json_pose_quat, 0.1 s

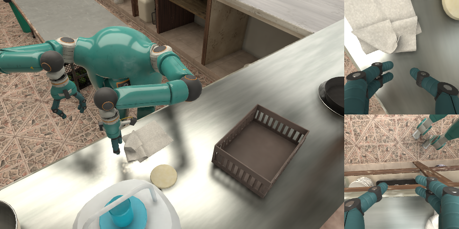R 425 -72 112, 0 0 -100, -70 71 0, 50, tips 0 -34 146, 12 33 147, -12 33 147. L 532 140 70, 0 -1 -100, 94 35 0, 30, tips 0 24 145, 12 -23 146, -12 -23 146. Camera 1063 427 816, -69 -11 -71, -15 99 0
{"right": {"position": [0.425, -0.072, 0.112], "rotation": [0.001, 0.381, -0.925, 0.001], "gripper": 0.050, "thumb": [0.000, -0.034, 0.146], "index": [0.012, 0.033, 0.147], "middle": [-0.012, 0.033, 0.147]}, "left": {"position": [0.532, 0.140, 0.070], "rotation": [0.002, 0.571, 0.821, -0.003], "gripper": 0.030, "thumb": [0.000, 0.024, 0.145], "index": [0.012, -0.023, 0.146], "middle": [-0.012, -0.023, 0.146]}}

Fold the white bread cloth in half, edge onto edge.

{"right": {"thumb": [0.000, -0.035, 0.145]}, "left": {"position": [0.515, 0.162, 0.067], "rotation": [-0.001, 0.611, 0.792, -0.003]}}
